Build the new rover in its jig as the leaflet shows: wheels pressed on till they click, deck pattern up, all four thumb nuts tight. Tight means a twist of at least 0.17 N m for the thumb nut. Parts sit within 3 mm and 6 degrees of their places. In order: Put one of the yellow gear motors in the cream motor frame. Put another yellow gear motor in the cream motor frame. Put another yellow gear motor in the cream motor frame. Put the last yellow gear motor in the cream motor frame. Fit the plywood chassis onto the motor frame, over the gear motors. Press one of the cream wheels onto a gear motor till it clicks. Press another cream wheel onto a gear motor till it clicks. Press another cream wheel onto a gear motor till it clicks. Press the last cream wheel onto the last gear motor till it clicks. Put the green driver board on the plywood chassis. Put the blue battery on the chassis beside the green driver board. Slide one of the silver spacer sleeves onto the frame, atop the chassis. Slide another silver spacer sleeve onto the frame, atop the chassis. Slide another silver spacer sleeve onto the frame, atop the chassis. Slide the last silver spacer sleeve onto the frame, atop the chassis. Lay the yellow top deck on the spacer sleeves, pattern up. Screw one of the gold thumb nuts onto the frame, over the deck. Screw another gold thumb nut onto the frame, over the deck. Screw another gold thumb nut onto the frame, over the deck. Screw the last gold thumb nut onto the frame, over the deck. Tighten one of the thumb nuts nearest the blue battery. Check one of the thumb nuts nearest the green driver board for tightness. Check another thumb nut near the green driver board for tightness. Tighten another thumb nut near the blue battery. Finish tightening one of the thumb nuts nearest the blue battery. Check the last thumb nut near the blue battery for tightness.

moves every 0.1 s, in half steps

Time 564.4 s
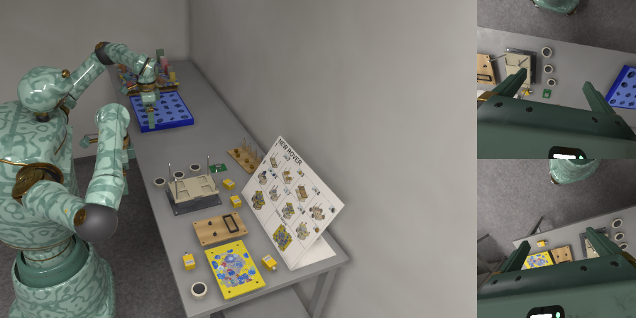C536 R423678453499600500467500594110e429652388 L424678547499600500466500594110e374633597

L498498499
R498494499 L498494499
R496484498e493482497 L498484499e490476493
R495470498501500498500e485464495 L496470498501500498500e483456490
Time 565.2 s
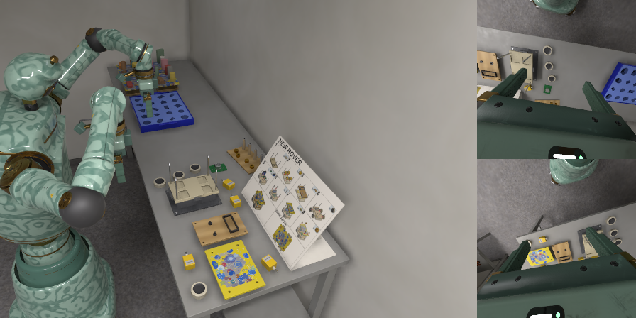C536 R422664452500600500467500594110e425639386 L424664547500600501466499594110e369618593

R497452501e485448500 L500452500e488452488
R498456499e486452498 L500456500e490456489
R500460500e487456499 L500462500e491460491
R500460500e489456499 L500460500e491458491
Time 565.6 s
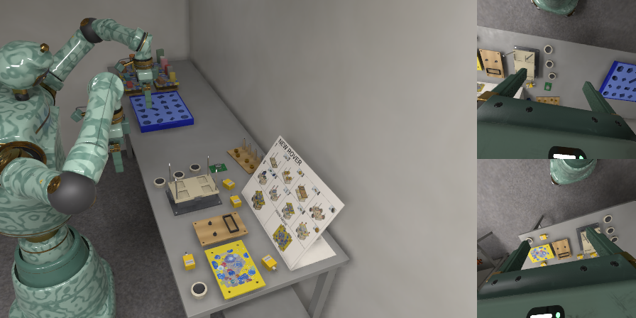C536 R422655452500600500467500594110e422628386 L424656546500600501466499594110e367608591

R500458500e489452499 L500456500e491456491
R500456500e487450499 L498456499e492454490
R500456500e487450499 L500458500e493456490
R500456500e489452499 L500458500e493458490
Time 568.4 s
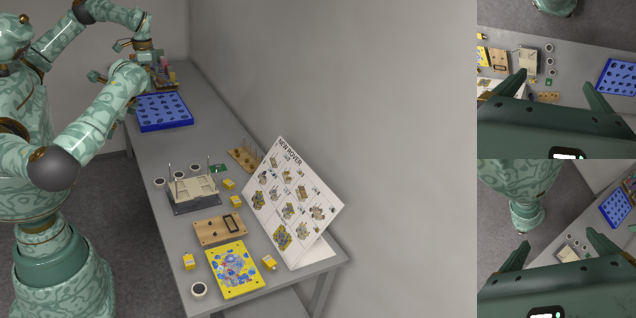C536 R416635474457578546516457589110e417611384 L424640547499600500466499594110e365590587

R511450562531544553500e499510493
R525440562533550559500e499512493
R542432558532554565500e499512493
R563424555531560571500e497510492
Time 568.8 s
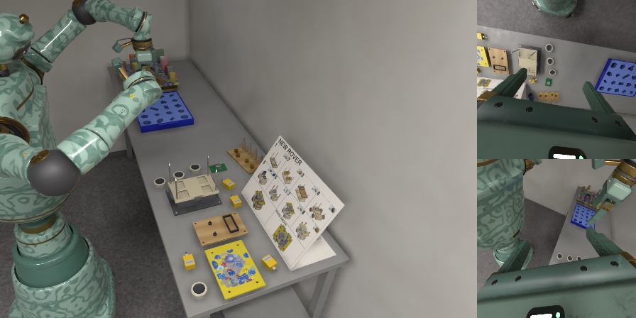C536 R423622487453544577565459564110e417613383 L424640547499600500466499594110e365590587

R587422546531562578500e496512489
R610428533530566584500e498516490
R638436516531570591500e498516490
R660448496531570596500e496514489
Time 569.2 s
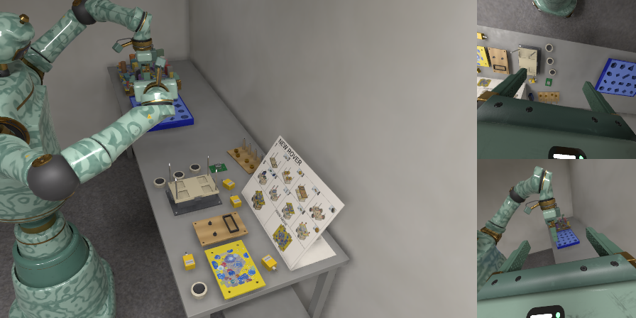C536 R449608493482504598598506518110e417615382 L424640547500600500466499594110e365590587

R676464475532572603500e499514493
R679476459534570610500e497512492
R667482446539566617500
R636480448545554613500
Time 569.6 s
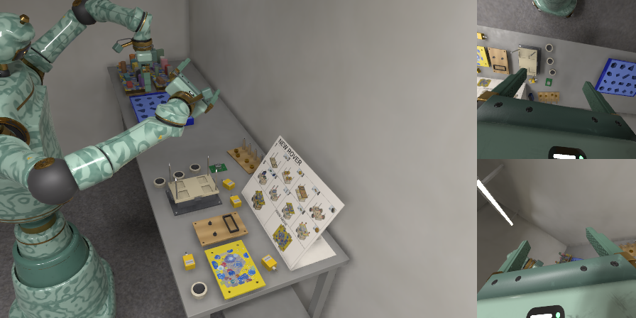C536 R481604486528487595571569488110e417617381 L424640547499600500466499594110e365590587

R607478452550544606500
R583478457556536600500
R570482457559534597500e506500507
R558490458560532591500e506500507
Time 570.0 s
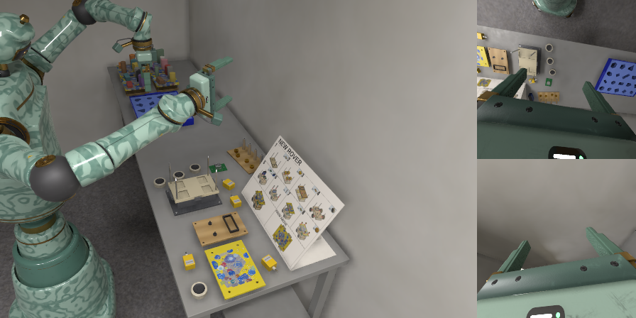C536 R501600477563490577502599512110e418616383 L424640547499600500466499594110e365590587

R547494460561532587500e504498506
R534502465558532579500e505494509
R521502468553534572500e504488511
R508498468548536564500e500482509
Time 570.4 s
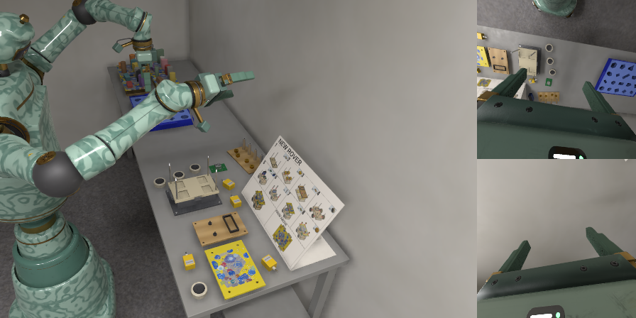C536 R509601468583507556454567559110e419615384 L424640547499600500466499594110e365590587

R499500464542540557500
R497512454537544554500
R499530445532546554500
R499548436527546556500e500494504
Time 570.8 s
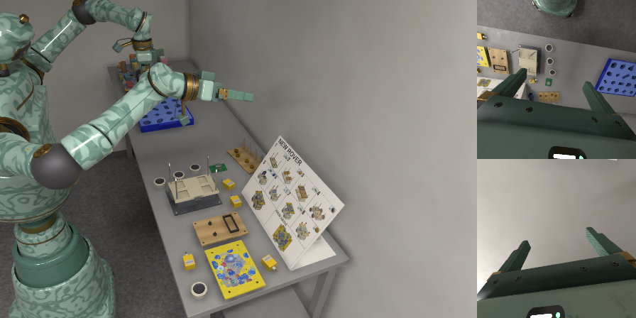C536 R509604459589527536457533584110e418611386 L424640547499600500466499594110e365590587

R492560430523544556500e504498506
R483564435517540554500e506500507
R476560441514538552500e504500506
R469554448509534548500e504498506
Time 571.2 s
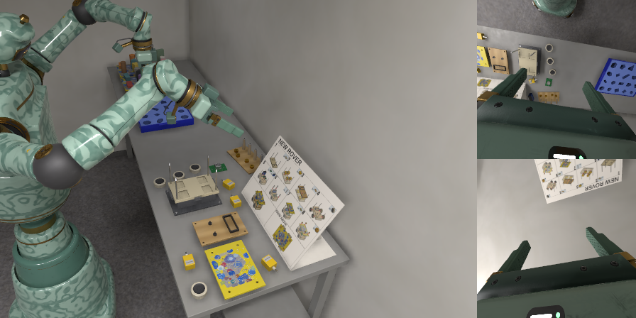C536 R505619444578561514479504598110e419611386 L424640547499600500466499594110e365590587

R463548455507530543500e501498503
R462542458504528539500e504498506
R464534464503524537500e504500506
R466526469501520531500e504498506
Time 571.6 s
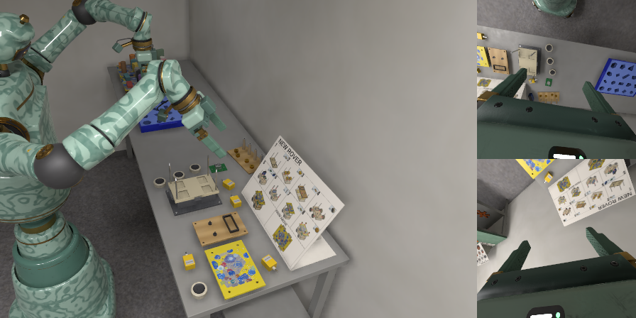C536 R498627436560580503498497600110e419611387 L424640547499600500466499594110e365590587

R466520474500516529500e501500503
R470516475500514524500e503500503
R476512480498512519500e501500503
R479510484497508516500e501500503
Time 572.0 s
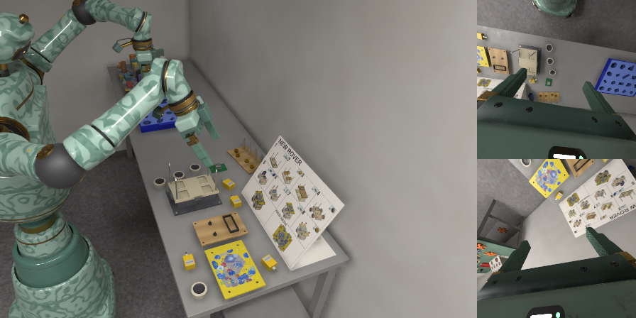C536 R492631431547588497508499600110e419611387 L424640547499600500466499594110e365590587

R483506488499506513500e501500503
R487502490500506509500e503498503
R490502493499504506500
R493500497
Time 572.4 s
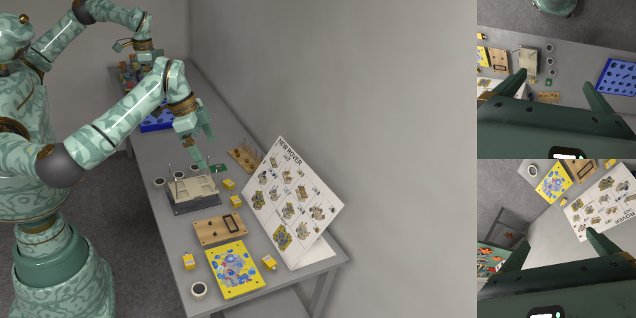C536 R489632429541591496511500599110e419611387 L424640547499600500466499594110e364590587

R496500498499500502500
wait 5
R497498501
hold
R498498499
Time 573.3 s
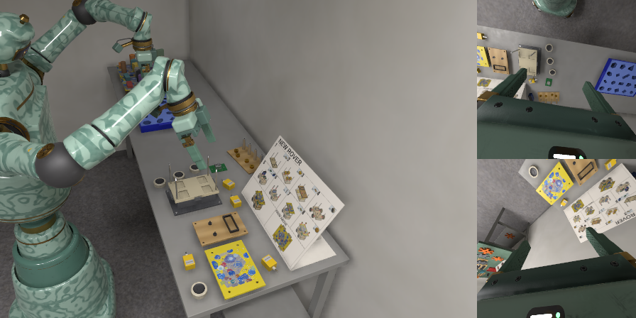C536 R489631429540591495511500599110e419611387 L424640547499600500466499594110e365590587

hold
hold
L499502513501502498500
L500504529501502494500
L503506556501504487500
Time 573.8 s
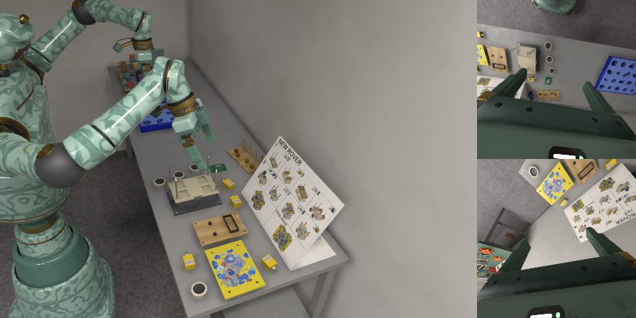C536 R489631429540591496511500599110e419611387 L425641551503600501468500595110e363591589

L505508581503508484500
L506510604503510479500
L505512619504512476500
L505512625507512475500
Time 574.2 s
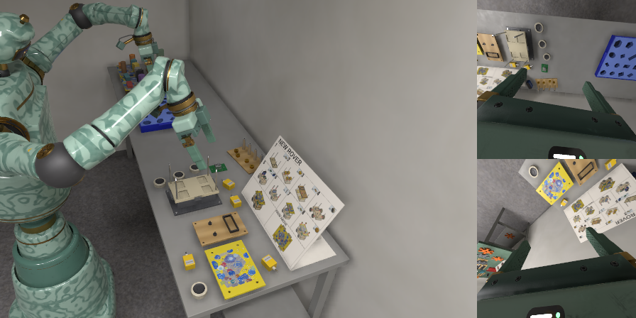C536 R489631429540591496511500599110e419611387 L426643574518598502475502597110e353599603

L505512625507512475500
L506510621506510476500
L505510614508508477500
L503506594506508481500
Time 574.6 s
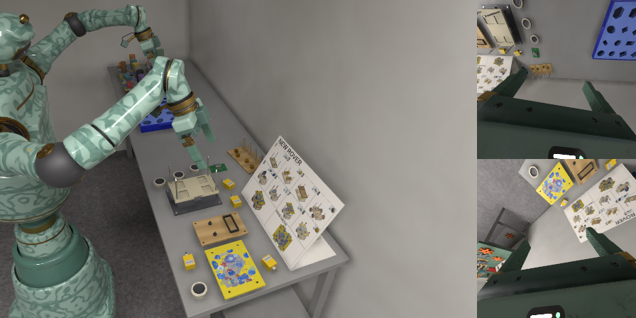C536 R489631429540591495511500599110e419611387 L427646599535594505483501599110e341611614

L502504569505506485500
L502502543
L501500518502502496500
L500498504
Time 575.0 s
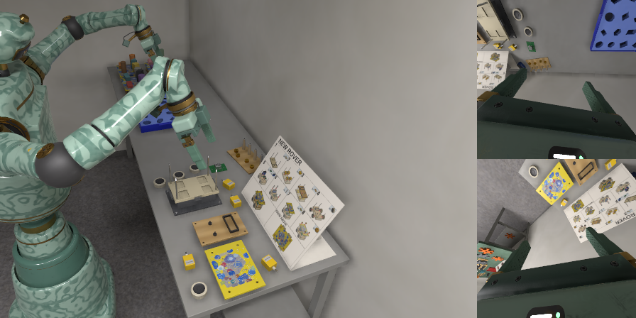C536 R489631429540591495511500599110e419611387 L427646607540592505486500599110e337615616

L499500502501500498500
hold
hold
L499498497
hold
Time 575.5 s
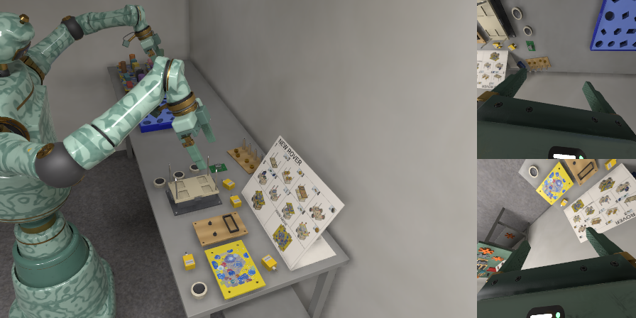C536 R489631429540591495511500599110e419611387 L427646607540591506486500599110e336615617

hold
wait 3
B501500499
B504499498
B507499497
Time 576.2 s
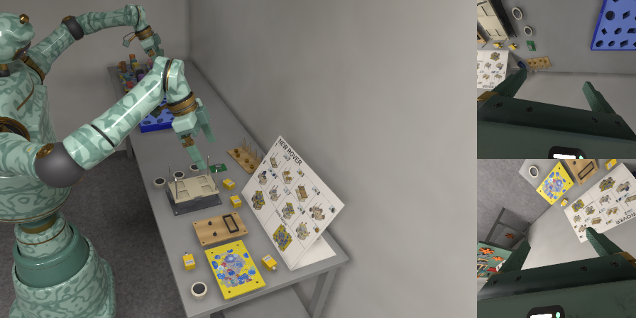C536 R489631429540591495512500599110e420611387 L427646607540591506486500599110e337615617

B509499496
B512498495
B514497494
B517497492
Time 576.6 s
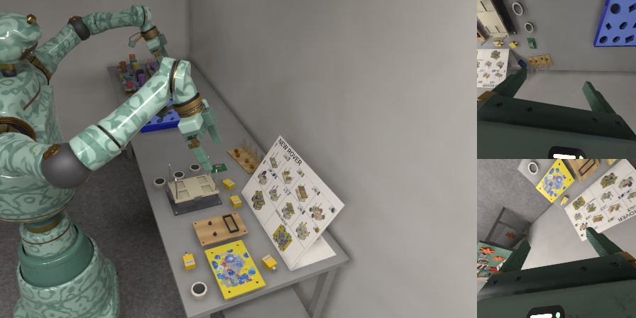C536 R494631427540591495513500599110e423611387 L434646606541591505487500599110e344615617

B519497491
B521496490
B522496490
B524496489
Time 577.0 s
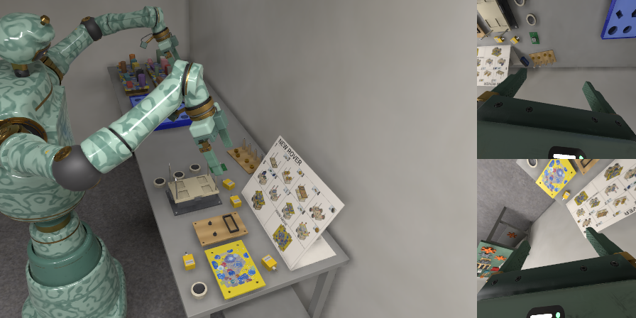C536 R500631424540591494516500599110e429611385 L445646604541591504490500599110e357615618

B526496488
B527495488
B527495488
B528495487
